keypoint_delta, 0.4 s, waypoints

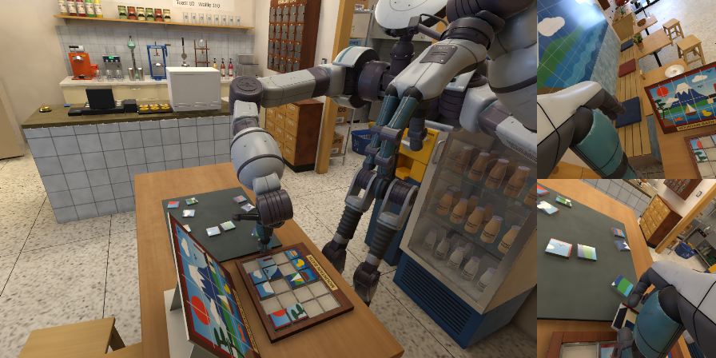R 17 621 717, 0 100 0, 3 0 100, 23, tips 24 28 134, 25 87 135, 9 56 79. L 220 161 421, 0 100 0, 75 0 66, 119, tips 22 14 152, 30 -130 154, 6 -130 154. Base. Camera 666, 2 47 88, 100 -5 0

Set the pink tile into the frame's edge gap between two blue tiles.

R547511470510501519487500485t501513496i502487495m500500500 L500500500500501500500500500 B500500500
